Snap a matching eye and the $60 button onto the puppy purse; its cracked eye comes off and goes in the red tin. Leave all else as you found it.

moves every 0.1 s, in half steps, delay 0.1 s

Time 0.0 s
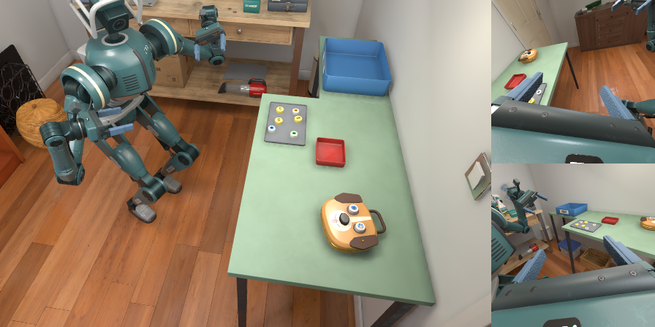C548 R404677456583516554555488418110e336737447 L466675552505535407410543511110e463723635

hold
R500496500 L500496500
R500482500e500482500 L500482500e500482500
R500466500e500466502 L500466500e498466500
R500452500e500452500 L500452500e500452500
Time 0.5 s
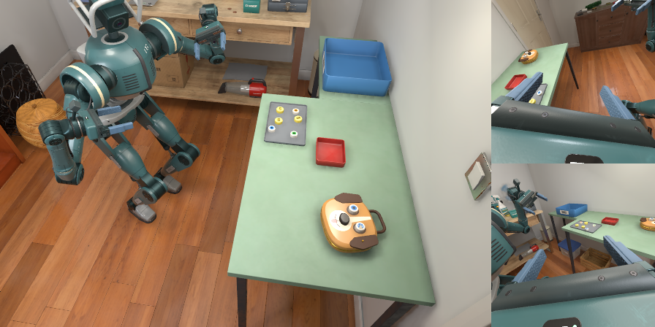C548 R404673456583516554555488418110e336733447 L466671552505535407410543511110e463719635

R500446500e499448494 L500446500e506444501
R500448500e499450494 L500448500e506446501
R500454500e500456498 L500454500e502454500
R500456500e500458500 L500456500e500458500
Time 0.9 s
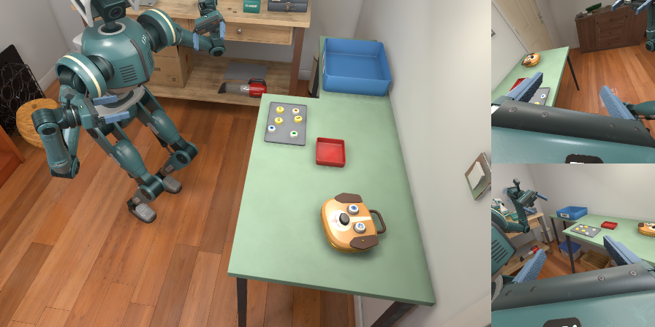C548 R404662456583516553555488418110e336722446 L466661552505535407410542511110e464709635

R500458500e500458500 L500458500e500458500
R500462500e501462504 L500462500e498464500
R500474500e500472510 L500474500e490476498
hold
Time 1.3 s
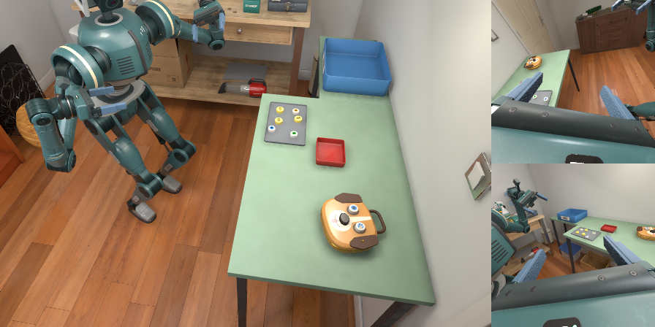C548 R404654456583516553555488418110e336714447 L466653552505535407410543511110e463701635

hold
hold
hold
hold
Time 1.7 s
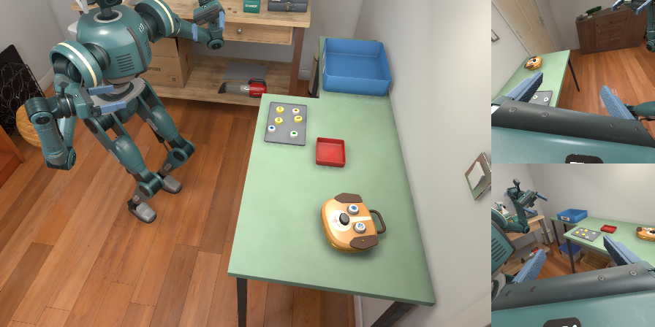C548 R404654457583516553555488418110e336714447 L466653552505535407410543511110e463701635

hold
B502498501
B505495502
B508492503
B511489504
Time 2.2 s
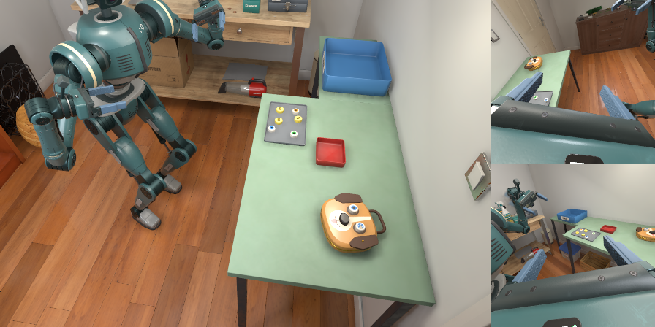C548 R405654454583516554556488418110e338714445 L466653550505535407410543511110e463701633

B513486506
B516482507
B519480508
B522477509
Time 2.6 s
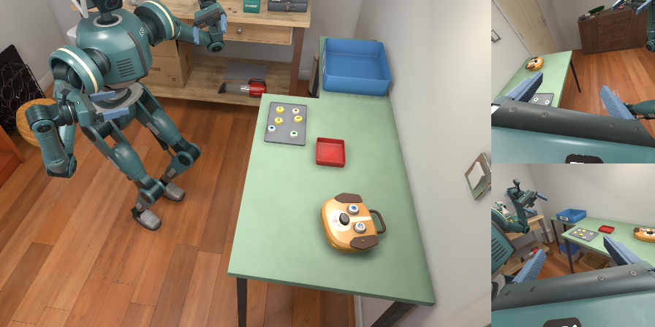C548 R409654446582516555557488419110e342714435 L468653542507535407410543509110e464701626

B524475511
B527472512
B529470512
B531468513
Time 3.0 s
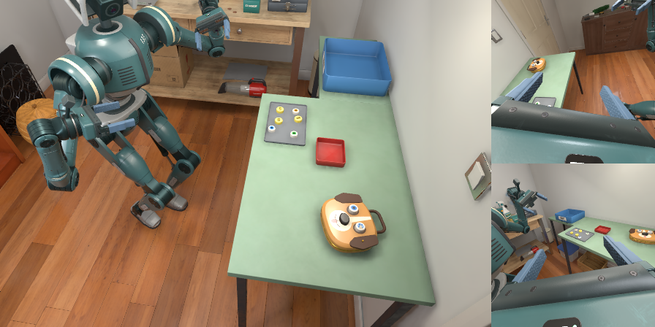C548 R417654432580516558560488421110e350714419 L473653530510535407410543506110e465701613

B532467514
B534465514
B536463515
B537462516
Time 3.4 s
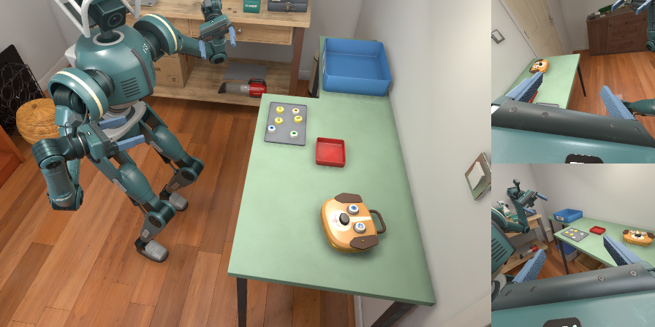C548 R427654414577516561563488423110e361714398 L479653515514535408410543502110e468701598

B538461516
B538460516
B539460516
B539460517
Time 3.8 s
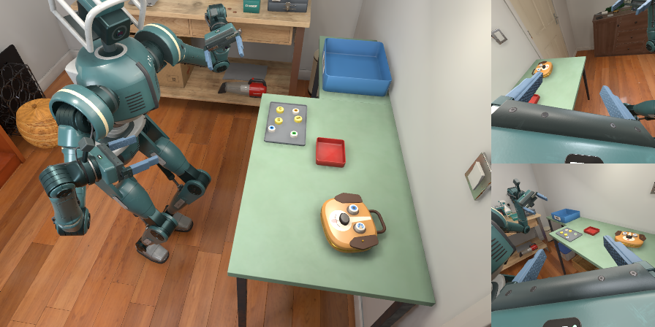C548 R439654395574516565567488427110e374714376 L486653498519535408410543498110e471701580

B539460517
B539460517
B539460516
B538461516
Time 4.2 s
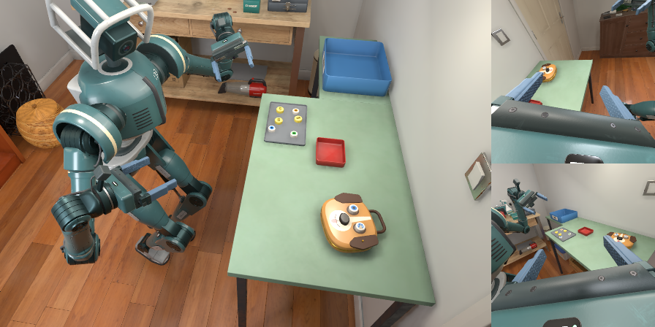C548 R453654376571516569570488430110e389714353 L495653481523535409410543494110e476701562

B536462515
B535463515
B534464514
B533466514
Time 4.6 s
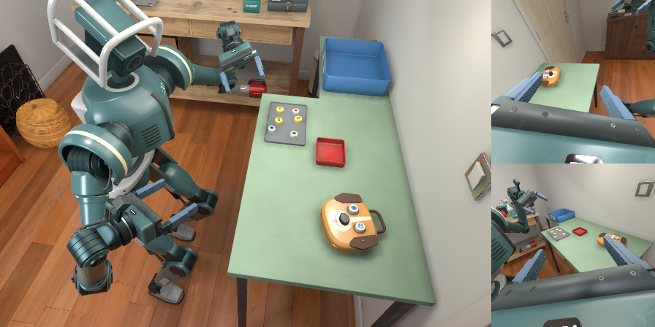C548 R466654358568516572573488433110e403714333 L504653465527535410410543490110e481701546

B531468513
B529470513
B527473511
B524475510
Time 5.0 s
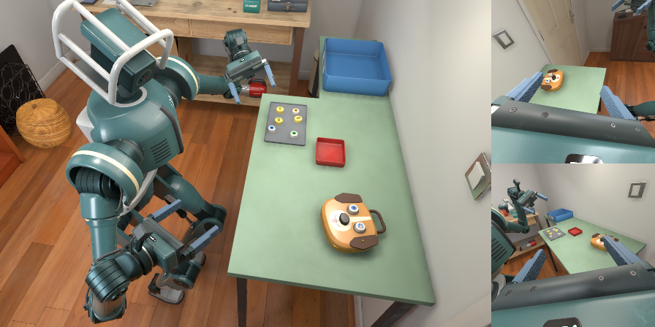C548 R478654345565516574576488436110e415714318 L511653453530535412411543486110e486701533

B522477509
B519480509
B517483507
B514485506
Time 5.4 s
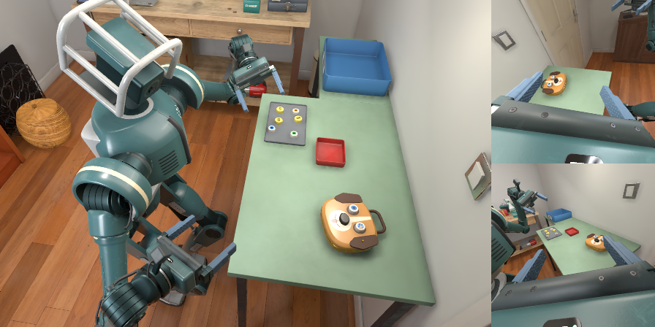C548 R486654336563516576577488438110e424714307 L517653445533535412411543484110e489701524

B511488505
B508492504
B505495502
hold
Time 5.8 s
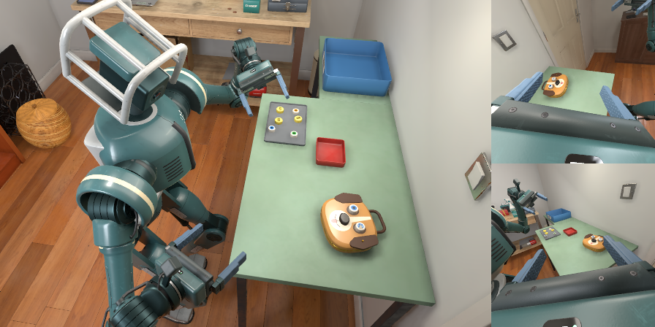C548 R490654332562516576578488439110e428714303 L519653442533535413411543483110e491701520

hold
hold
hold
hold
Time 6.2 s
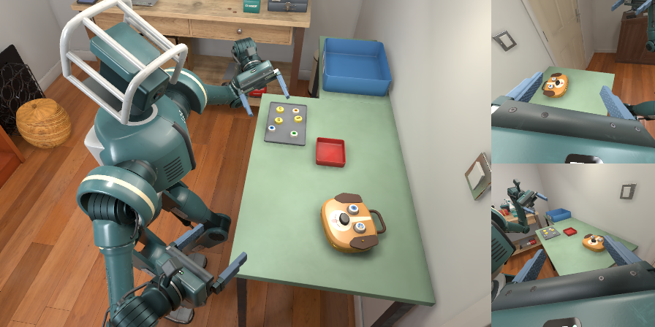C548 R490654332563516576578488439110e428714303 L519653442533535413411543483110e491701520

R515510508498502502495 L513510490500498502497
R533522517497504507484 L527522478503496506491
R555536526496508511500 L547538463503492510500
R568546532494510513485 L560546453504490514494
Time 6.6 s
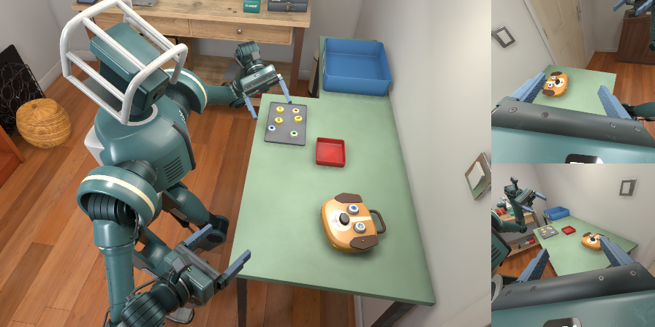C548 R496659335564520574577490437094e428714303 L524657437535538414410540481101e492701519

R576554537492512513500 L567554447504490516500
R581556538492512513486 L571556445504488516493e529512461
R583558540492512513500e528494500 L571558445504488514500
R583558540492512515487e536494501 L570558443504488514494
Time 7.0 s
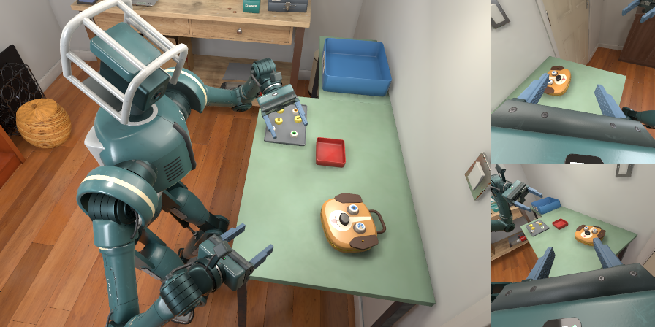C548 R512670344567531568572494431071e432714302 L539669426536545418408530476088e497703512

R583556540492514515500e545492501 L570558443504488516500
R583556538490514516486e552494506 L570558443504488516494
R583556538492514515500e559498515 L573556445506488515500
R583556540492512515486e562500523 L573556445506486515493
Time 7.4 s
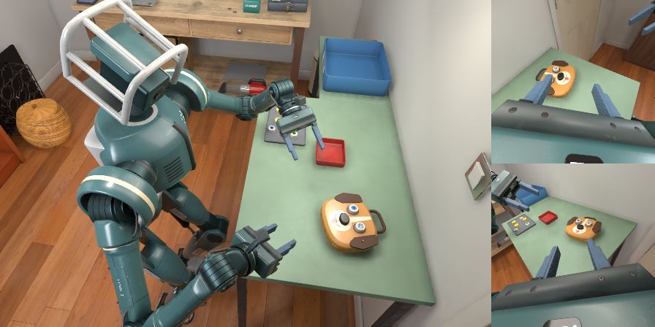C548 R530682352568543559567497426048e442712304 L553682414537552423407521469076e503705501

R583558540492512515500e565502531 L570558443504486514500
R583558538492514515487e566502537 L570558443504488514494
R583556540492514515500e565500541 L570558443504488516500
R583556540490512514486e565498545 L570556443504488516494
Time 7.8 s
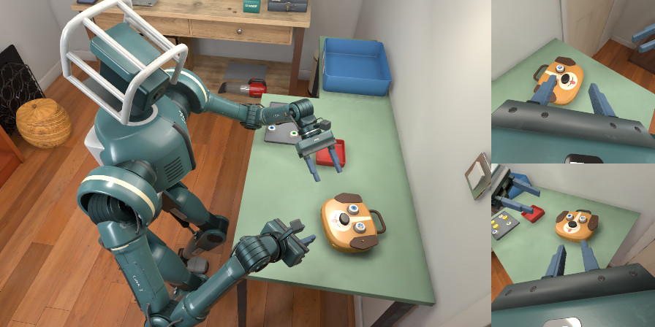C548 R547695361567554551560500420026e456712311 L568694402538559429408512462063e509705488

R581556540490512514500e564496549 L570558443504488516500
R581558538492512515490e563494553 L570556443504488514494
R579554539492512515500 L569554445504488514500
R572550536492512513494 L563550450504488514497
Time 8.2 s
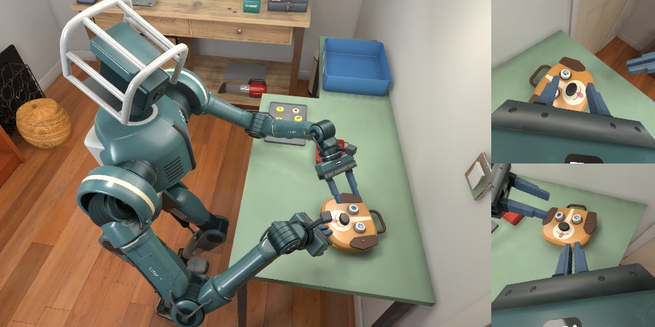C548 R563707369565564542554500416005e469711321 L582706390536566434411504455051e513702473

R557538528494510511500 L549540460503490510500
R539528520497508507500 L532528473503494508500
R520514511499504504500 L518514485
hold
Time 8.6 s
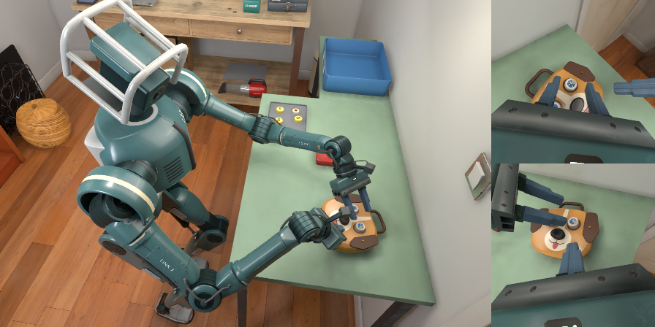C548 R572713374563569536550500413000e476709328 L589713384535569437413500451048e516697465

hold
hold
R510516511 L503514493500498500496
R521530521 L506528485500498500491
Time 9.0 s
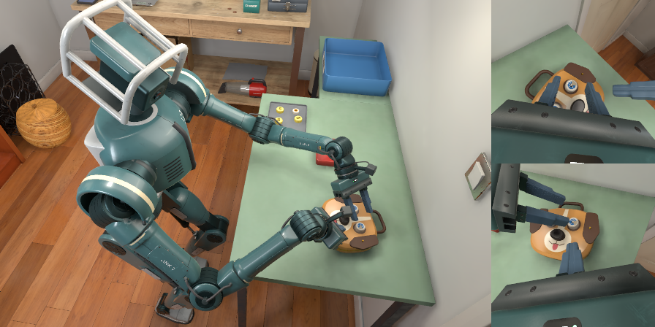C548 R573714375563569536550500413000e476709328 L590713383536569437413500451044e516697464

R524544525 L507540481
R523544521 L509542482
R514542514 L504538489
R507532507 L501530496
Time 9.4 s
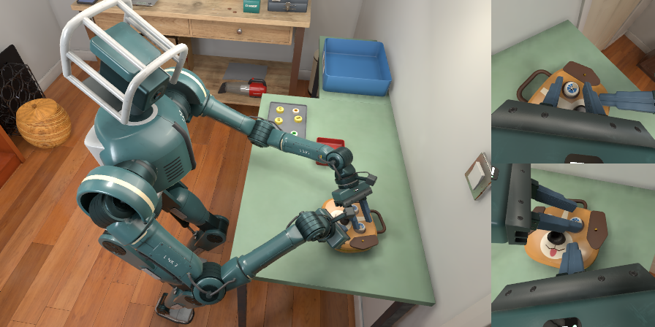C548 R577723379563569536550500413000e477710333 L591722380536569437413500451039e515698461

R500520500 L500516500
R500508500500500498500
hold
L502502500498500500461
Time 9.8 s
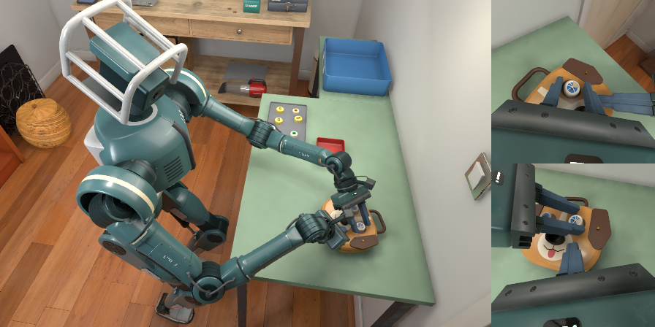C548 R577724380564568536550499413000e476711333 L591724380536569437413500450039e514699461

R498508498
hold
L500500500
hold
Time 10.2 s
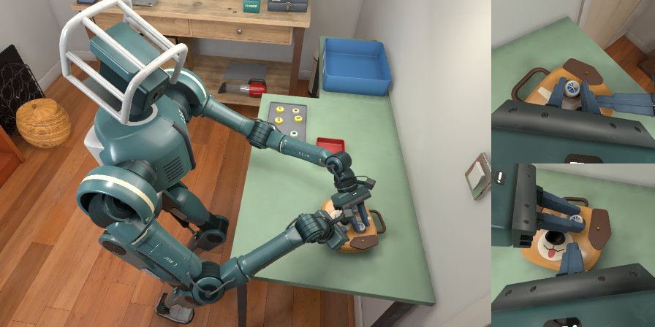C548 R577724379564568536550499413000e476711333 L591724380536569437413500450028e514699461

L500494500
L500486500
L500478500
L500474500
L500480502
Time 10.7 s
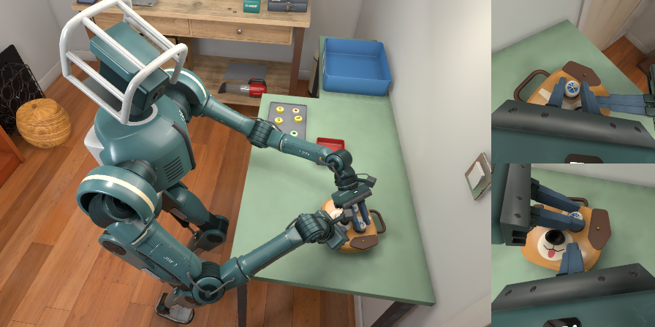C548 R577724379564568536550499413000e476711333 L591720380536569437413500450028e515698461

L500478500
L500486500
hold
hold
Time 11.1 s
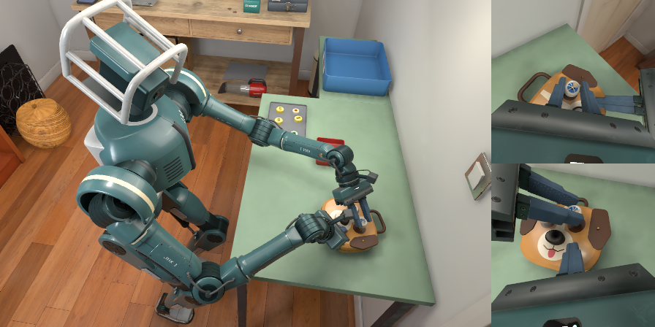C548 R577724379564568536550499413000e476711333 L591717380536569437413500450028e516697461

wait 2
R489490494 L499494520502494500500e496512511
R476470485500500502515 L499488545502488500500
R458446476500500502500 L495484576500482500500
R438434467498500502534e478498463 L492484596500478502500
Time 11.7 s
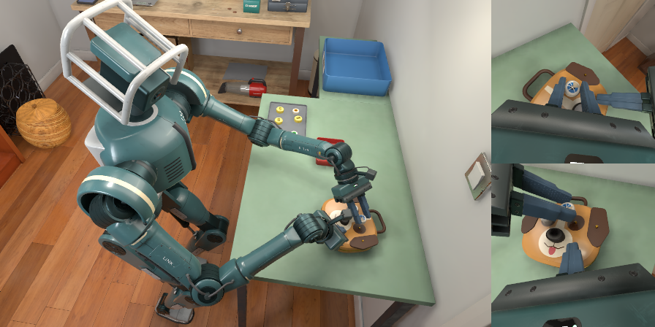C548 R574720378563569536550500413002e475711329 L591716386540569440416500445028e514700468

R427432458 L490490609500474502500
R420432455498500502536 L491496613500472502500
R420436455 L491506615500472502500
R425440461498500502526 L493512616500472502500e464524572
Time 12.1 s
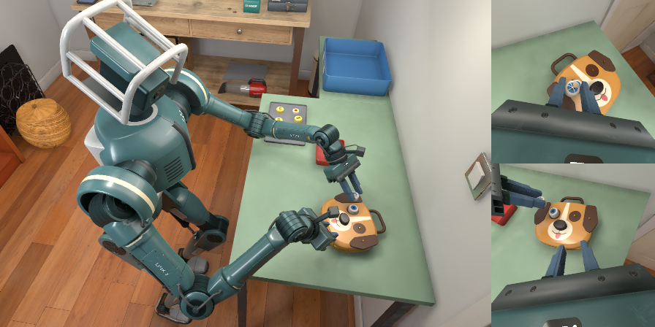C548 R559706369563570535549500413038e469710319 L589714409550569448428500430028e509706485

R443452468 L493516614502472502500e460524567
R460466478 L491520615502472502500
R480482487 L491522615502472502500
L491522615500474502500
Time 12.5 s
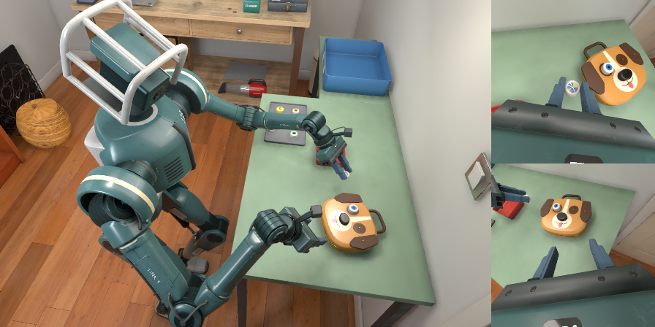C548 R548697363562570535549500413059e466708314 L587717433559570460444500417028e500709499

R500500500 L491520615500474502500
L491520615500472502500
L490520611502472502500e453502550
L492518604502474500500
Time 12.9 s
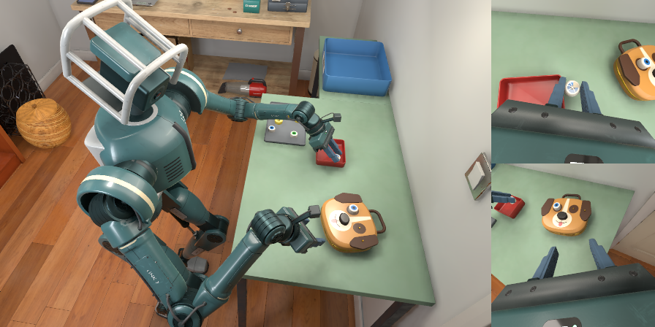C548 R548697363562570535549500413059e466708314 L585721457565571472461499408028e490710512

L492516582500480500500
L495510557500486500500
L498506529
hold
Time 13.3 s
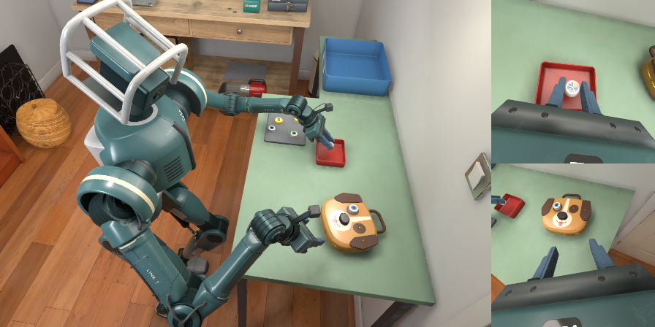C548 R548697363562570535549500413059e466708314 L583724473568571481473500404028e485709517

hold
L500500500
L500502500
L506512499
L510526497500498502500
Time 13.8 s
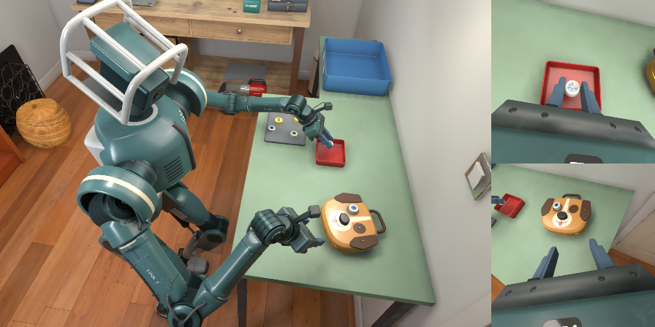C548 R548697363562570535549500413059e466708314 L584725473568571481473500404028e485710517

L512536496
L508540497
L504538499
L502530500500500500514
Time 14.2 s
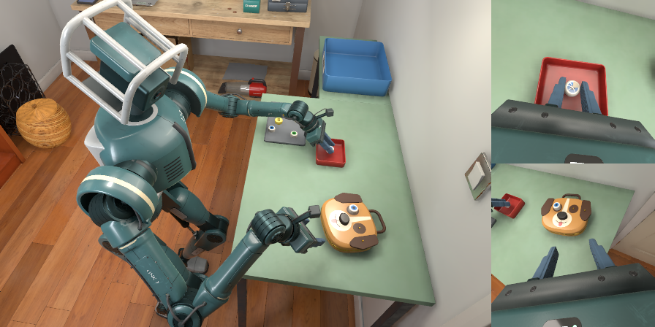C548 R548697363562570535549500413059e466708314 L586733473567572482474500403028e484712515

L500516500
hold
L500500500
hold
hold
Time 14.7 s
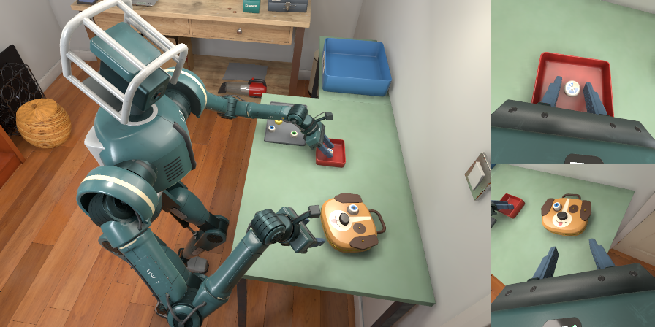C548 R548697363562570535549500413059e466708314 L586735473567572482474500403042e484712515

L496480501
L488460504
L470444515
L451442526
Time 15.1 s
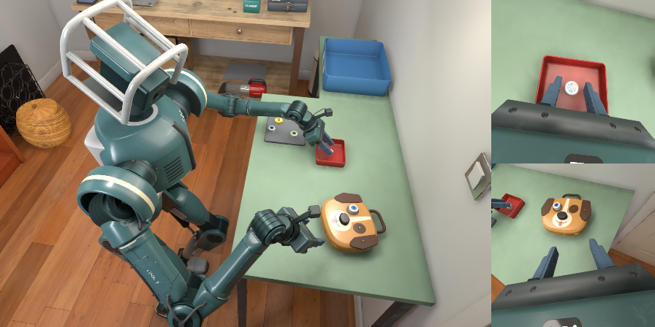C548 R548697363562570535549500413059e466708314 L583728474567572482474500403042e483710518

L429464539501502504500
L415490551501502506500e426476560
L407504556503500506500
L405506557503500506503
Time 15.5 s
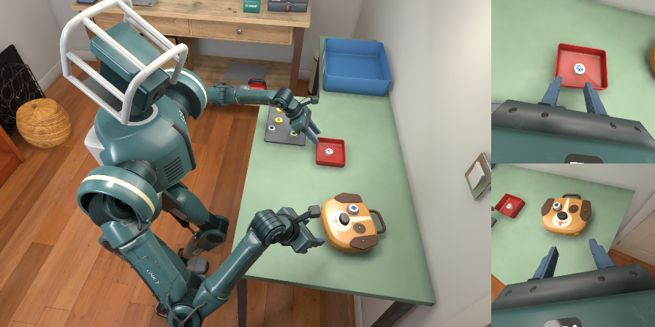C548 R548697363562570535549500413059e466708314 L566723484565574482474500403042e469705530

L405506557501500506500
L406508559501500506500e394496518
L406508559503500506500
L408508558503500506500
